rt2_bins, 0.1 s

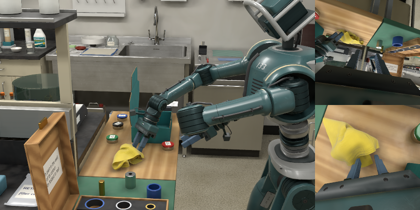R 574 -119 25, 40 26 -88, 55 -83 0, 40. L 371 50 142, 81 6 -58, -7 100 0, 45. Base. Camera 351 1433 760, 8 -94 -33, -100 -9 1

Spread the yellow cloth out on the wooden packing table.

0 128 128 125 128 128 128 162 128 128 128 128 128 128 151 128 128 128
